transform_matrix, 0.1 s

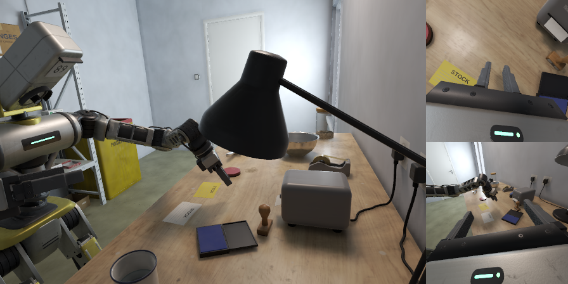R 430 -197 265, 42 90 -7, 90 -41 17, 110. L 598 238 76, 45 24 -86, 46 -89 -1, 26. Camera 851 -514 428, -35 90 -26, 94 34 -8
right matrix: -0.123 0.899 0.421 0.430 0.133 -0.405 0.905 -0.197 0.983 0.167 -0.070 0.265; gripper: 0.110
left matrix: 0.764 0.461 0.452 0.598 0.393 -0.887 0.241 0.238 0.512 -0.006 -0.859 0.076; gripper: 0.026

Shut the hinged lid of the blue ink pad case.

right matrix: -0.123 0.899 0.420 0.430 0.133 -0.405 0.905 -0.197 0.984 0.167 -0.070 0.265
left matrix: 0.764 0.462 0.451 0.611 0.395 -0.887 0.240 0.183 0.511 -0.005 -0.860 0.076
